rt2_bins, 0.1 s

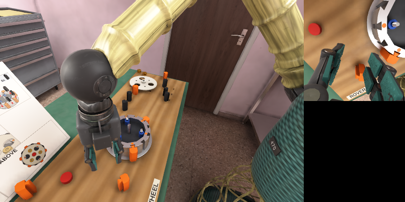R 665 207 109, -1 0 -100, -77 -64 1, 48. Camera 518 388 463, 18 -78 -60, -95 -30 10

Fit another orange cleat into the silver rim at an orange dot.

0 145 142 127 128 127 134 145
